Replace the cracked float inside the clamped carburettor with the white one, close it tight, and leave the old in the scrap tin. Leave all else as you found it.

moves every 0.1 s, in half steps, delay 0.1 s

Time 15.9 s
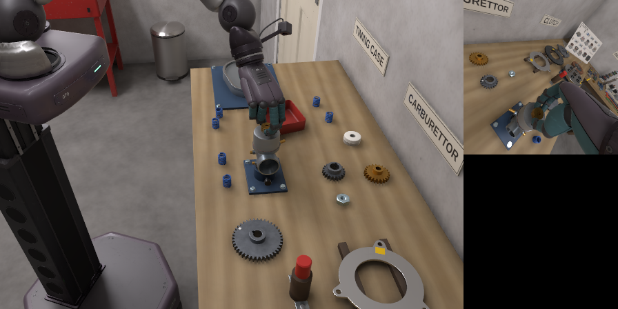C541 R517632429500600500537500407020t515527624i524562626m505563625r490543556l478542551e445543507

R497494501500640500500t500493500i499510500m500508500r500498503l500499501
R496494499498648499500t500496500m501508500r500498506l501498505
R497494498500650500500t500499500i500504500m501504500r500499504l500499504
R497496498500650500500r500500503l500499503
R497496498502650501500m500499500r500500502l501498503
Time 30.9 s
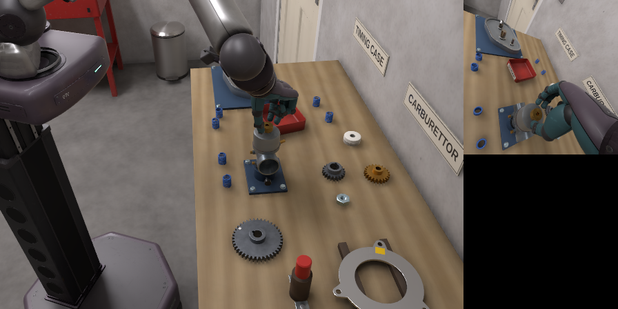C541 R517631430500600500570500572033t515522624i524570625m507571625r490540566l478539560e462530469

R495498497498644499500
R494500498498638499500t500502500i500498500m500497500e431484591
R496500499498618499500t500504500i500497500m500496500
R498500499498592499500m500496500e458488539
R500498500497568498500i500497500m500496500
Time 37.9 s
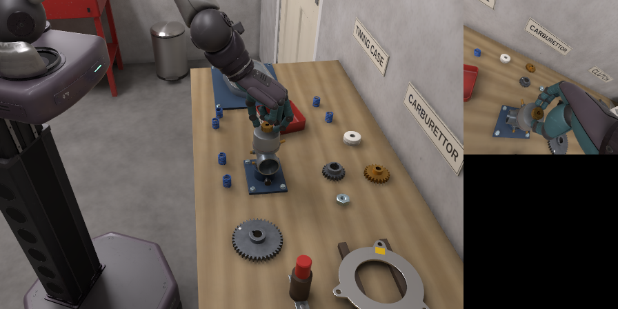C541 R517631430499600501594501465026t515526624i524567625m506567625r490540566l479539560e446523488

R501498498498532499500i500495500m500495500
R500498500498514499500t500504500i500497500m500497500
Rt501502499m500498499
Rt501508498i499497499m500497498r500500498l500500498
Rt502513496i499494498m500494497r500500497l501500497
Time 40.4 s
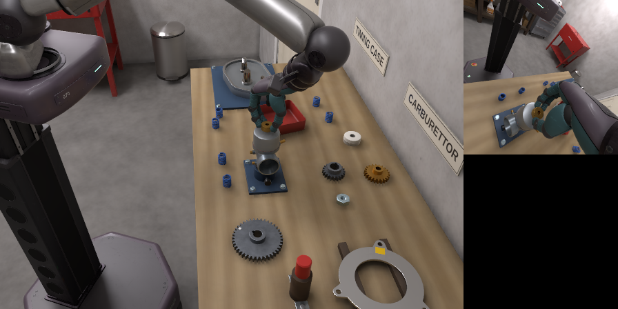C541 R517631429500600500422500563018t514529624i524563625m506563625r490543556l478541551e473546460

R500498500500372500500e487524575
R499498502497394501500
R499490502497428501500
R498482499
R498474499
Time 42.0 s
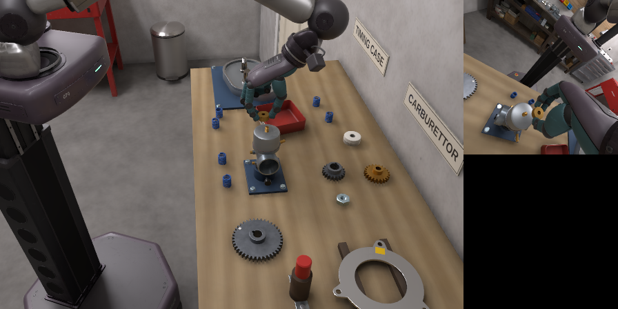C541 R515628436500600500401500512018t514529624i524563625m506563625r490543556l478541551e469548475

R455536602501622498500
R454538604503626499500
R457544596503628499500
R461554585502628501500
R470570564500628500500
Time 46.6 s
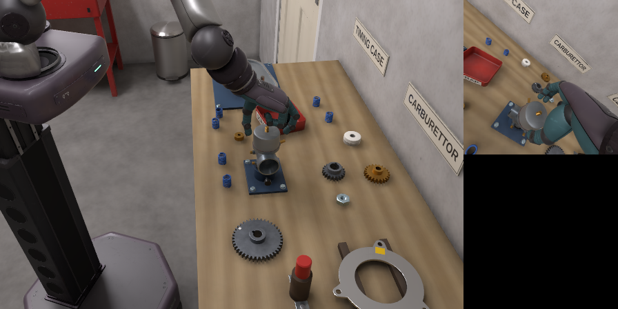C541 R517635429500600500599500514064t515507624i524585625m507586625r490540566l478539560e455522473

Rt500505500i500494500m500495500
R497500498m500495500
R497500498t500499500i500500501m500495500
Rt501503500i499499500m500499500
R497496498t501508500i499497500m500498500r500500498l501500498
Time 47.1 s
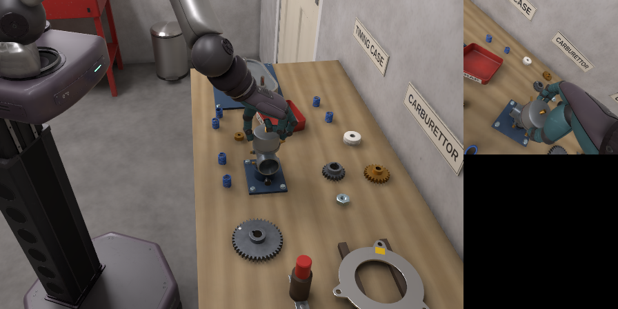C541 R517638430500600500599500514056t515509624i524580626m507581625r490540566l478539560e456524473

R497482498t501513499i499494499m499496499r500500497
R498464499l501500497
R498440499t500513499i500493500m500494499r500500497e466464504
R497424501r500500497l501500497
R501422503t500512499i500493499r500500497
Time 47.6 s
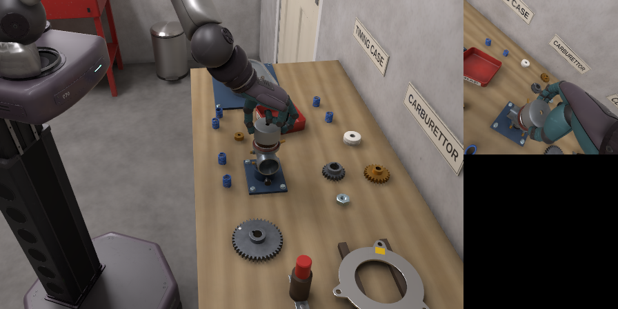C541 R517632430500600500599500514054t515512624i524580626m506581625r490540563l479539557e453520473

R508436510r500500497l500500498
R524470523r500500497l500500498
R541504539
R561536557r500501497l500501498
R575556568
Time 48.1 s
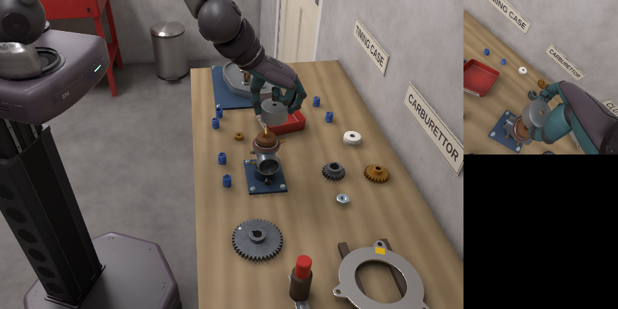C541 R522624434500600500599500514053t515511624i524579625m507581625r491540559l479540553e447515475

R582564575e544570538
R581570577
R574580570r499501499l500501499
R563594560
R541606539
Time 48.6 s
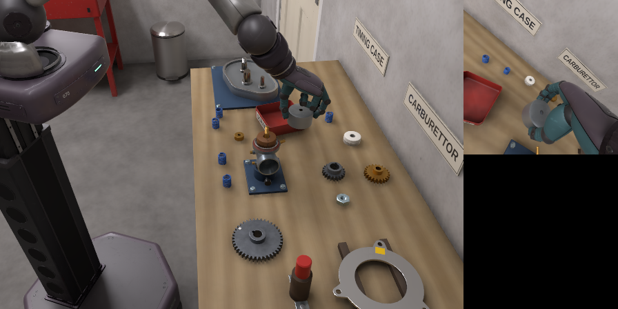C541 R541641451500600500599500514053t515511624i524579625m507581625r490541556l478541551e459533482

R520610520r500502499e541588510
R506596506
R500576500
R497554498
R497540498t500509499i499495500m500495499
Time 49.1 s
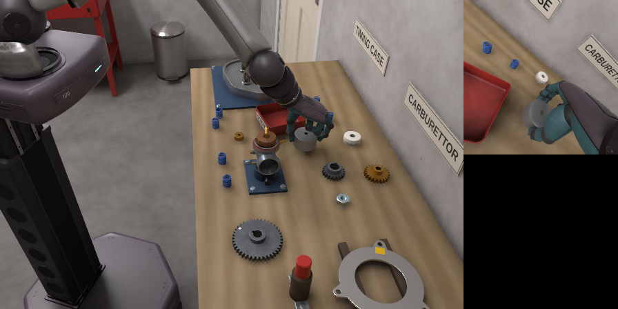C541 R544661454500600500599500514053t515511624i524579625m507581625r490543556l478541551e466548483

R497524498t500503500i500498500m500498500
Rt500499500i500501500m500501500
Rt500497500i500503500m500503500
Rt500495500i500505500m500506500
Rt500495500i500507500m500506500r500498504l500500503
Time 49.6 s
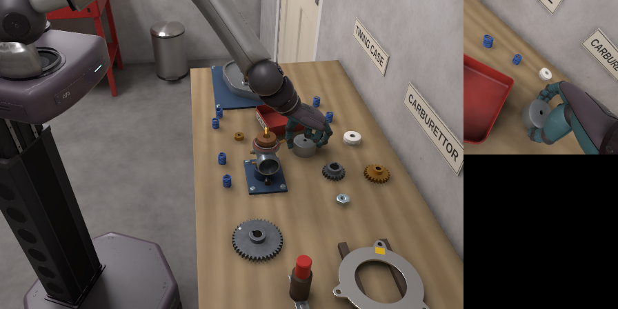C541 R544664454500600500599500514058t515509624i524582625m507583625r490543556l478541551e466550483

Rt500498500l500499503
Ri500503500r500498507l501498506
Rr500500504
Rr500500503l500500503
Rr500500502l500500502
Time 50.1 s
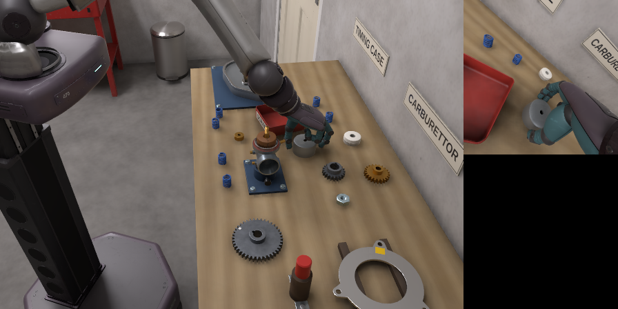C541 R544664454500600500599500514066t514506624i524588625m507588625r490541563l478540558e466550483

Rr500500502l500500502
Rr500500502
Rr500500502
hold
R498490499r500499501
R498476499
R497452498t501503500i499499500m500499500
R493428496t501507500i499496500m499497500r500500498l501500499e478448500
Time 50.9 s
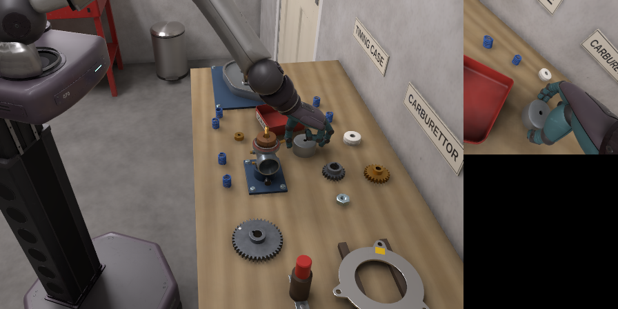C541 R544662454500600500599500514066t514506624i524588625m507588625r490540566l478540559e466548483

R486410488500496500500t500502500i500499500m500499500r499500500l501500500e472436499
R476402482500492500500t500506500i500496500m500496500r500500499l500500499e468430494
R463402469500486500500t500501500i500499500m500499500r500500501l500500501e469426482
R449404454500480500500t500506500i500496500m500497500r500500499l500500499e468426472
R434412440500472500500t500498500i500499500r500500501l500500501e472428463
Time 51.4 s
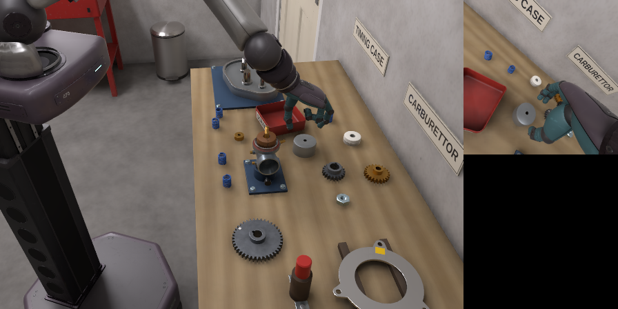C541 R540643450501600500598499520057t515512624i524584625m506584625r490540565l479539559e459532481

R424422429500468500500t500498500
R419432426502466501500
R418438425501466503500
R426448435501468503500
R438462448500474500500
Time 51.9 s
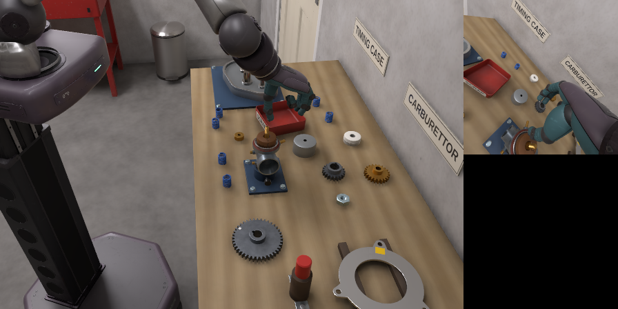C541 R526629437500600500592500540056t515511624i524583625m506583625r490540566l478539560e455521472

R457488463500478500500
R474522478500482500500
R488548490502484501500
R494564494
R497564498t500505500i500495500m500495500e536544492
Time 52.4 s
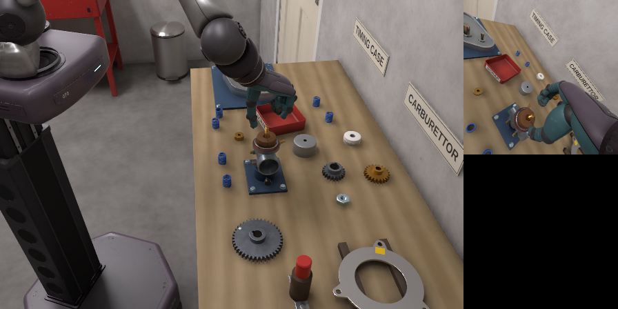C541 R517628430500600500584500554057t515511624i524583625m506583625r490540566l478539560e456520465

R497556498
R498538499i500495500m500495500
R498520499t500504500i500495500m500495500
R497506498498500499500t500504500i500495500m500495500
Rt500504500i500495500m500495500
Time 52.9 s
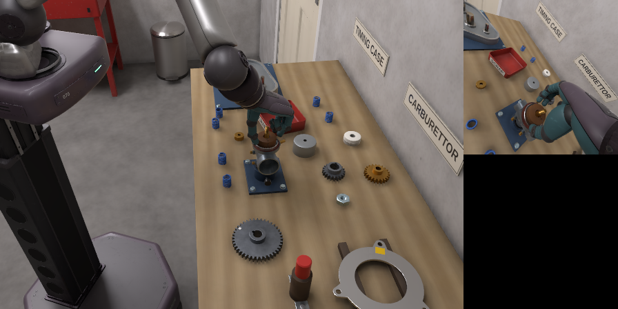C541 R517639430500600500583500556046t515516624i524577625m506577625r490540566l478539560e461527464

Rt500504500i500495500m500495500
Rt500499500i500499500m500494500
R498496499t500503499i500499499m500499499
R498484499t500509498i500497499m500498498r500500497l501500498
R497468498t500508499i500498500m500499499
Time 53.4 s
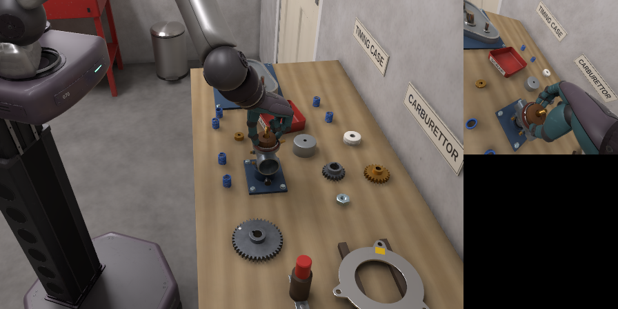C541 R517639430500600500583500556040t515517624i524573625m506572626r490540566l478539560e461527464

R497444498t500505500r500500497l501500497
R496430499t501505500i499497500m500497500r500500497
R498424503m500496499r500500497l500500498
R499432509500498500500t501507499i499495499m500495499r500500497l500500498
R505460525500494500500r500501498l500500498
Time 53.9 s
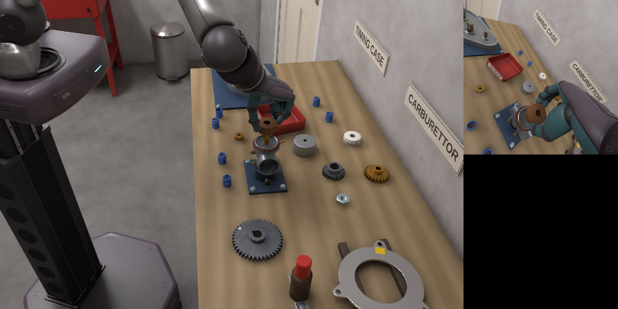C541 R517626430500600500583500556039t515519624i524573626m506573625r490540561l479540556e454518466

R509492544500488500500t500508499r500501498l500501498
R516524568502482501500e509520527
R520544587500478500500r500501498l500501498
R523556601500474500500
R524562606500474500500t501509499
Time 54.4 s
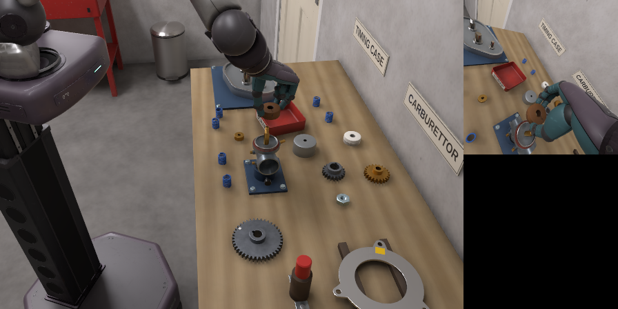C541 R520627440500600500577500564039t515518624i524572625m506572625r490541559l478541553e454520470

R525562607501474498500r499501499
R523564608501474498500
R523562608501474498500l500501499
R524562606500474500500r500501499
R523558601500474500500t500510499e518558538
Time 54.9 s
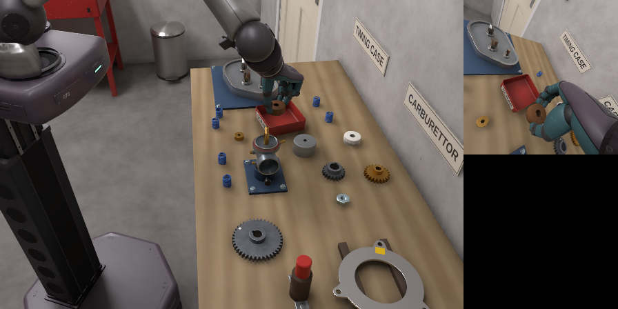C541 R526642466500600500562500579038t515519624i524572625m506572625r490542557l478541552e459531478

R519554591500478500500r500501499
R513540571501482498500
R510526550501488498500
R505514525
hold
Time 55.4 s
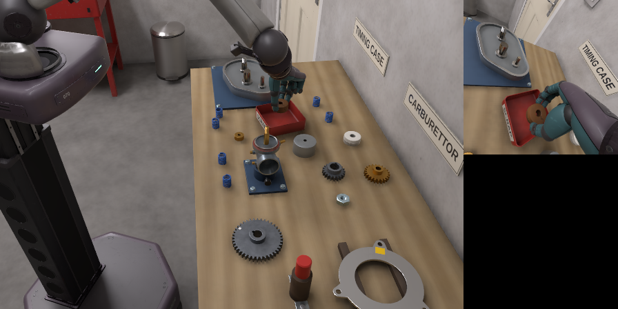C541 R530651482500600500550500586038t515519625i524572625m506572625r490543556l478542551e461539483

hold
hold
R497512498
R495528497
R495544497
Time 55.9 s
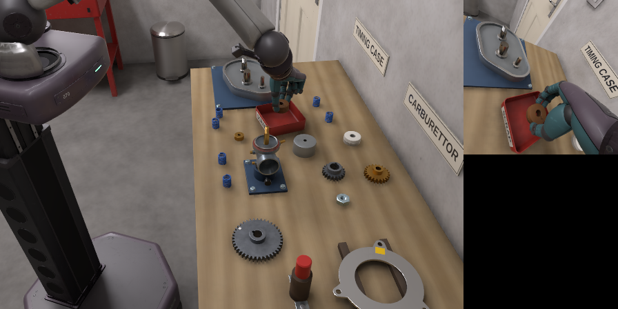C541 R531654483500600500550500587038t515519625i524572625m506572625r490543556l478542551e462541483

R495550497
R495546497
R497536498t501507499i500496500m500496499
R496522499t500502500i500499500m500499500
Rt500499500i500501500m500501500
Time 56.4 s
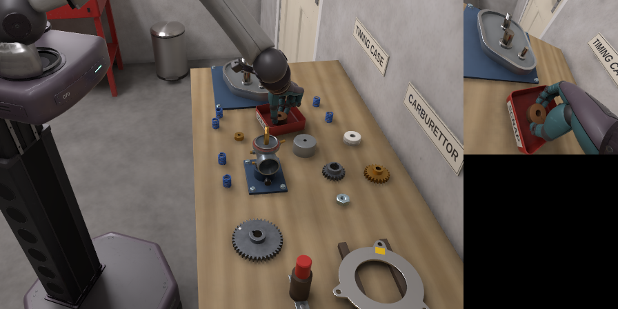C541 R530663483500600500550500587038t515519625i524573626m506572626r490543556l478542551e465547483

Rt500497500i500503500m500503500
Rt500495500i500505500m500505500
hold
Rt500498500m500503500r500499502l501498502
Rr500497504l500499503
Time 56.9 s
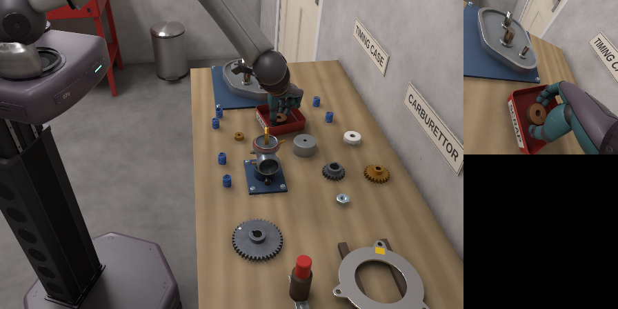C541 R530664483500600500550500587049t515514625i524577626m506577626r490543556l478542551e466547483

Rt500501500r500498506l500498505
Rr500499503l500499503
Rr500500502
Rr500500502l501500502
hold
Rr500500502
Rr500500502l500500502
R498490499r500500502
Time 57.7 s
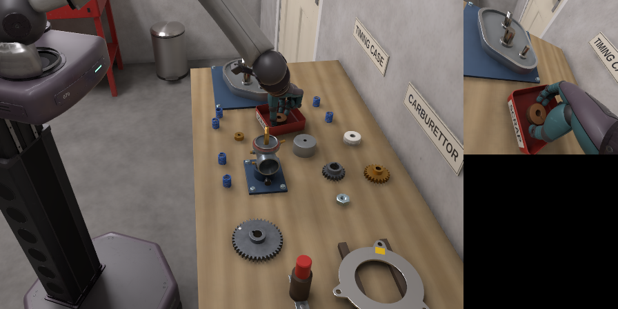C541 R530664483500600500550500587048t515514625i524578626m507578626r490540564l479540558e466547483

R498474499r500500502
R506454494500504500500t500496500i500505500m500505500
R518436490500514500500
R542442480500528500500
R571464468500546500500
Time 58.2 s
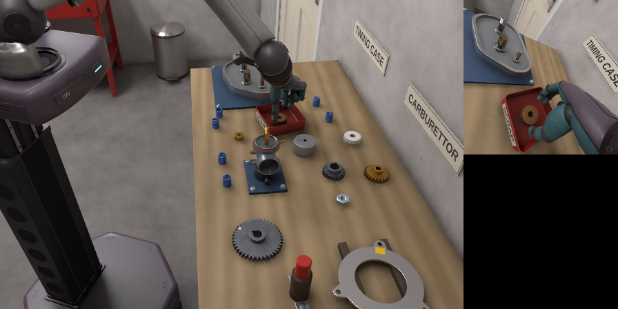C541 R533655482500600500556500583056t515511625i524582626m507583626r490540566l478539559e463542483

R596490455500562500500
R613508447500574500500
R620514444501582498500
R624516442501584498500
R620516444499580497500
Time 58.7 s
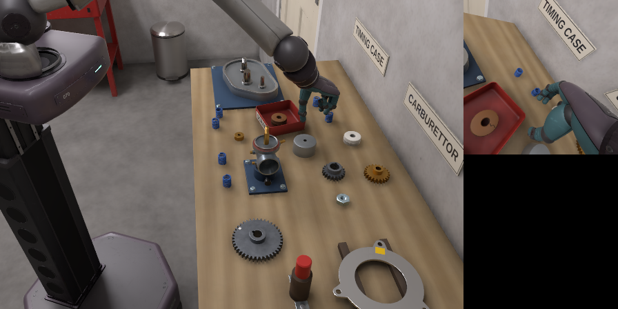C541 R557656471499600500590501543057t515511625i524583626m507583626r490540566l478539559e468551481

R610516448499574497500
R591514459499562497500
R567510470499546497500
R541506481499528497500
hold
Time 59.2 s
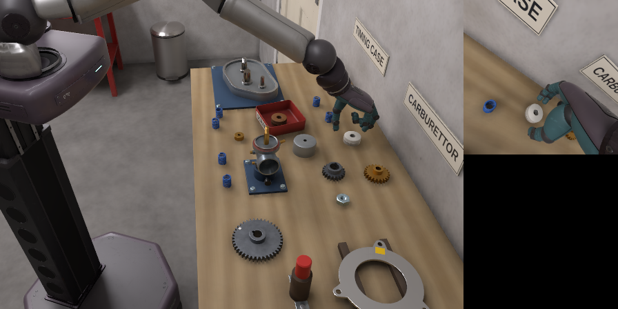C541 R575658463499600500600501504057t515511625i524583626m507583626r490540566l478539559e471567481

hold
hold
hold
R498510499
R498522499t500505500i500495500m500495500
R497532498
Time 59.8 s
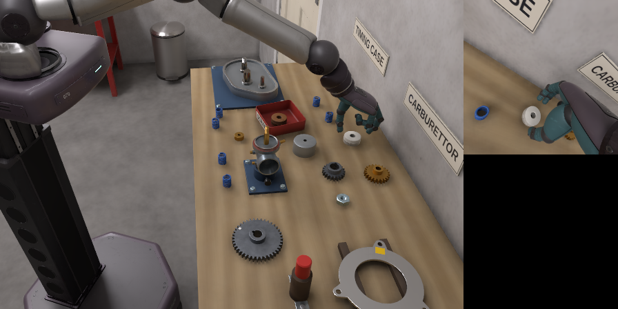C541 R577660463500600500600500501057t515511625i524583626m507583626r490540566l478539559e472572481

R496532499t500505500i500495500m500494500
R496522499t500504500i500495500m500494500
Rt500504500i500494500m500494500
Rt500505500i500494500m500494500
Rt500505500i500494500m500494500
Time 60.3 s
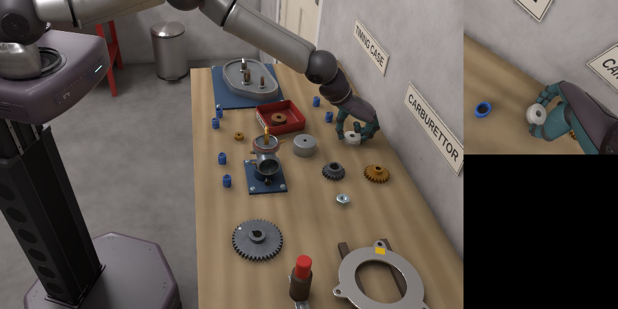C541 R577665463500600500600500501042t515517625i524575626m506574626r490540566l478539559e472575480

Rt500500499i500494499m500499499
Rt500504499i500498499m500498499
R492492495t501510498i499497499m500496498r500500498l501500498
R480482490t501513498r500500497
R464464479l501501497
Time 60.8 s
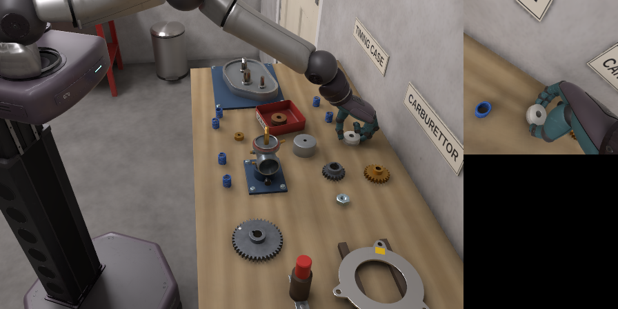C541 R577665462500600500600500501039t515517624i524571625m507572625r490540566l478539559e472574480

R443444467t500510499m500495499r500500497
R425428458500498500500i500495499r500500497l501500498
R412418452l500500498
R404416449499496502500r500500497l500500498
R401416447499496502500e460390500
